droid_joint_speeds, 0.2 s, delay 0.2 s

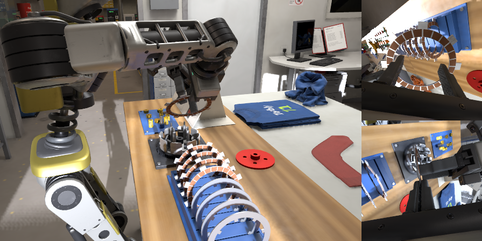R joints 53 114 -48 121 149 -73 15, 285 -314 266, 13 70 -70, 13 69 71, 2. L joints 88 -7 -82 91 -89 54 -127, 295 -263 226, -13 -69 -71, 65 48 -58, 66. Torso joints 434. Base. Camera -13 -915 468, 37 85 -37, 91 -41 -2

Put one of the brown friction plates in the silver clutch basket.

[0.00, 0.00, 0.00, 0.00, 0.00, 0.00, 0.00, 1.00, 0.00, 0.00, 0.00, 0.00, 0.00, 0.00, 0.01, 0.25, 0.000, 0.000, 0.000, 0.00]
